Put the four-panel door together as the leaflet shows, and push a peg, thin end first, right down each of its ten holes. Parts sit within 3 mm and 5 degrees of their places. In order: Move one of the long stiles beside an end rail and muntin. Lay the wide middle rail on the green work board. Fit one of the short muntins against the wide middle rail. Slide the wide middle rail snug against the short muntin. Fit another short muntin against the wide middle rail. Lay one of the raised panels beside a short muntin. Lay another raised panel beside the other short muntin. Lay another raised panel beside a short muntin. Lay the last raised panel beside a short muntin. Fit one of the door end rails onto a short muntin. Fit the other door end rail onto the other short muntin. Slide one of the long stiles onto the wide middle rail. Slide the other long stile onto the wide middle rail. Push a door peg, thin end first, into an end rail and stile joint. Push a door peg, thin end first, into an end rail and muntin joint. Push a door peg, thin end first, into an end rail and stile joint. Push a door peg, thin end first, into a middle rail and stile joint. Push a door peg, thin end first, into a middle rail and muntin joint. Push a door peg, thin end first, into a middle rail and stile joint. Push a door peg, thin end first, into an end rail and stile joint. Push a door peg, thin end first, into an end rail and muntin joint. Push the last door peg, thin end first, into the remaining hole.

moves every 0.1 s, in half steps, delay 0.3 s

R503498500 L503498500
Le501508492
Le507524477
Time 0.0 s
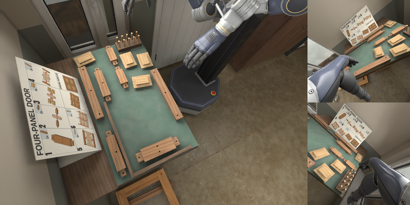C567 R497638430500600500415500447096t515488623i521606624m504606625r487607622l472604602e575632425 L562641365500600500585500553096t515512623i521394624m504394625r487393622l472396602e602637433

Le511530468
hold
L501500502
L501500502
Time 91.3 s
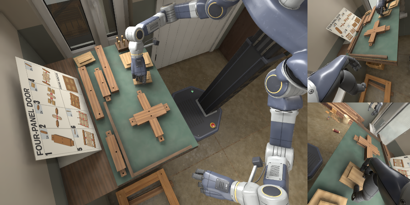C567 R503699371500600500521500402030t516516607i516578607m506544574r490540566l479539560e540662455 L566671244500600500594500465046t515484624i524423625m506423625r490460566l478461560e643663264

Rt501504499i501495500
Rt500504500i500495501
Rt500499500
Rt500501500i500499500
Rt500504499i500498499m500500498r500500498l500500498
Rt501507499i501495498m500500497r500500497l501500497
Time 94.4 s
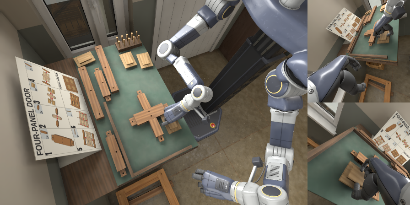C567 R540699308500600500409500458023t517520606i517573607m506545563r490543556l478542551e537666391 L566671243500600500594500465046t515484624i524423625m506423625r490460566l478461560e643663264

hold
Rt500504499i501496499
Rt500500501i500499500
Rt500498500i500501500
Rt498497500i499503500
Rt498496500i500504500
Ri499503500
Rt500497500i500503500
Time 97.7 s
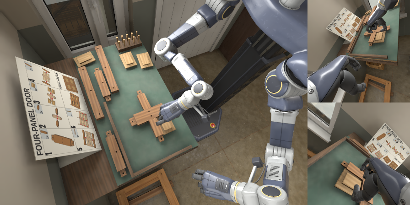C567 R533688305489599495410488458029t516516607i517578607m506544573r490542562l478540557e533661389 L566671243500600500594500465046t515484624i524423625m506423625r490460566l478461560e643663264

R478498584500502497500r500499501l500500501e491522576
R475498597500502497500l500499501e493522587
R474498600502504496500r500499501e501522591
R473500598502504496500e509520592
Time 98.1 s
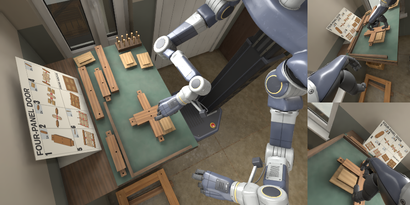C567 R531688313490599496410489459030t516516607i516578608m506544574r490542564l479540559e532664396 L566671243500600500594500465046t515484624i524423625m506423625r490460566l478461560e643663264

R473500598503504498500r500499501e516516594
R474500600503502498500e524512594
R473498598502502496500e530510596
R473500598502504496500e538506595
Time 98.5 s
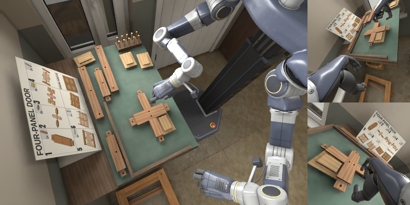C567 R526688331492600496408491461030t516516607i516579608m506544574r490541565l479539560e532669417 L566671244500600500594500465046t515484624i524423625m506423625r490460566l478461560e643663264

R473500598503504498500e545498595
R473500598503504498500e552494594
R474504600502504496500e559490591
R474508600502504496500e567484587
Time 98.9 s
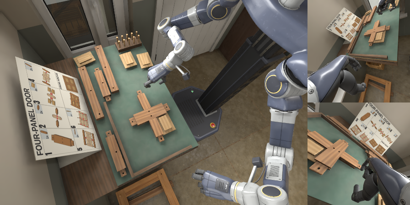C567 R519688356495600497407494463030t516516607i516579608m506544574r490540566l479539560e540671439 L566671243500600500594500465046t515484624i524423625m506423625r490460566l478461560e643663264

R472510599502504496500e572478581
R473512598e574474574
R475514597500502497500e575472563
R478516581500504497500e562476545
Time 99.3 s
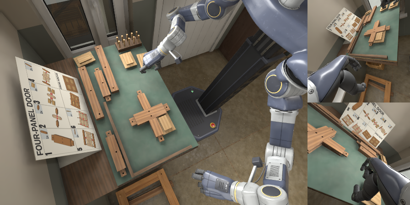C567 R513689377497600499406497465030t516516607i516579608m506544574r490540566l479539560e553669459 L566671244500600500594500465046t515484624i524423625m506423625r490460566l478461560e643663264

R485518555e543484525
R494516531502500499500
R497508512
hold
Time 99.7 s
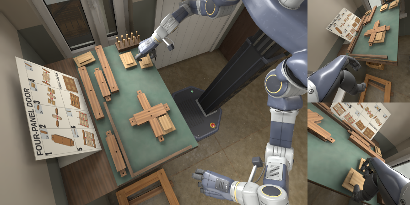C567 R508692398499600499406499467030t516516607i516579608m506544574r490540566l479539560e570663473 L566671244500600500594500465046t515484624i524423625m506423625r490460566l478461560e642663264

R501500502
hold
hold
R502508499
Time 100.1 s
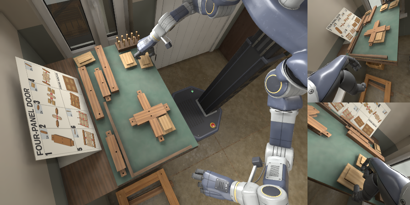C567 R507694401500600500406500467030t516516607i516579608m506544574r490540566l479539560e573662475 L566671244500600500594500465046t515484624i524423625m506423625r490460566l478461560e642663264

R502520499500502500500
R503522500
R503518500
R501512502
R501504502
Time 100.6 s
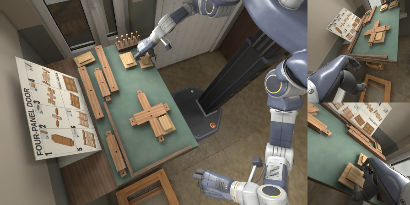C567 R507697401500600500405500468030t516516607i516579608m506544574r490540566l479539560e574663474 L566671244500600500594500465046t515484624i524423625m506423625r490460566l478461560e642663264

hold
hold
Rt501505499i500495500
hold
Rt501505500i501495500
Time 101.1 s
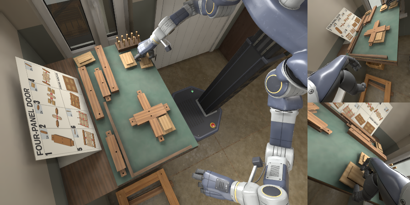C567 R507699401500600500405500468030t515516607i516579607m506544574r490540566l479539560e575664474 L566671244500600500594500465046t515484624i524423625m506423625r490460566l478461560e642663264

Rt500499500i500495500
Rt500498500i500498500
Rt500501500
Rt500504499i500496499m500500497r500500497l501501498
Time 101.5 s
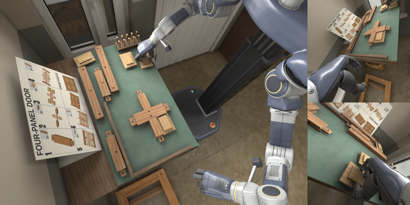C567 R507699401500600500405500468024t516520606i516574607m506544574r490540566l479539560e575664474 L566671244500600500594500465046t515484624i524423625m506423625r490460566l478461560e642663264

Rt501507499i501494499
R501490502m500500497r500500497l501500497
R503472500i501494499m500500497r500500497l500500497
R506458485500498500500i501494498m500500497r500500497
R514454456t500507498i501493498m500500497r500500497l500500498
R522462431500496500500m500500497r500500497l500501498
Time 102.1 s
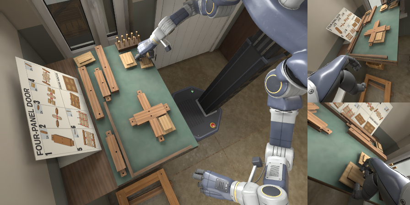C567 R507698401500600500405500468023t517520606i517573607m506544571r490540563l479539557e575664474 L566671244500600500594500465046t515484624i524423625m506423625r490460566l478461560e642663264

R527474415500494500500
R529486408m500500497r500501498l500501498e415516435
R530494407500496500500e420514425
R530498407501494502500e428514419
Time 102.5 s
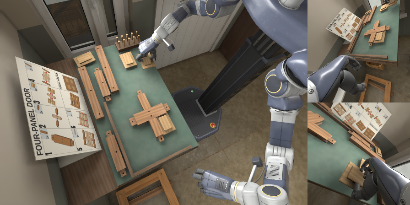C567 R509690392500600500406500466023t517520606i517573607m506544567r490540560l479540554e564665470 L566671244500600500594500465046t515484624i524423625m506423625r490460566l478461560e642663264

R530500407500494500500m500501498r499501499l500501498e436510413
R530506407498494501500e446508410
R530514407498494501500e459508413
R526524418r500501499e473506424
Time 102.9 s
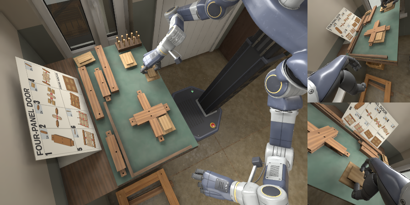C567 R516688371500600500407500463023t517520606i517573607m506544565r491541558l478541552e546668453 L566671244500600500594500465046t515484624i524423625m506423625r490460566l478461560e642663264

R523534436500496500500
R516536459
R508536484
R503526498
